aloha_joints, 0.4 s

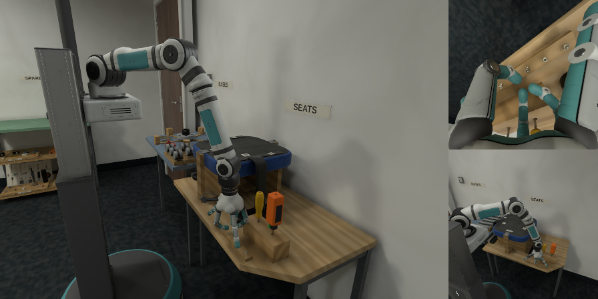R joints 53 76 83 5 19 -58, 395 -433 53, 5 -1 -100, 100 0 5, 19, tips 0 -17 133, 113 -37 129, 10 14 133, -10 14 133, -110 -36 132. Torso joints 830. Base. Camera -3 -1123 608, 45 84 -30, 88 -47 1
[0.926, 1.320, 1.448, 0.089, 0.333, -1.005, 0.12, 0.000, -0.017, 0.133, 0.113, -0.037, 0.129, 0.010, 0.014, 0.133, -0.010, 0.014, 0.133, -0.110, -0.036, 0.132, 0.830, 0.000, 0.000, 0.000]

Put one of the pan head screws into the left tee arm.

[0.810, 1.255, 1.651, -0.041, 0.213, -0.766, 0.12, 0.000, -0.017, 0.133, 0.113, -0.037, 0.129, 0.010, 0.014, 0.133, -0.010, 0.014, 0.133, -0.114, -0.037, 0.128, 0.830, 0.000, 0.000, 0.000]
